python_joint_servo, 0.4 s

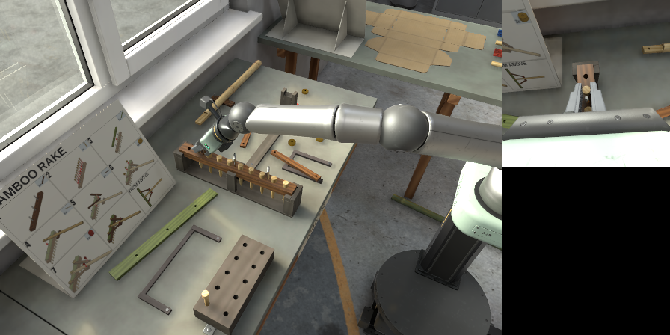R joints 51 69 -47 54 44 29 2, 281 -804 110, 0 -69 -73, -100 0 0, 14. Torso joints 475. Camera 932 -272 878, -61 -34 -72, -48 88 0
arm.servo_j([0.889, 1.207, -0.818, 0.935, 0.770, 0.508, 0.036])
arm.gripper.move(0.014)
torso.move(0.475)

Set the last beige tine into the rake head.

arm.servo_j([0.891, 1.215, -0.813, 0.935, 0.771, 0.499, 0.036])
arm.gripper.move(0.025)
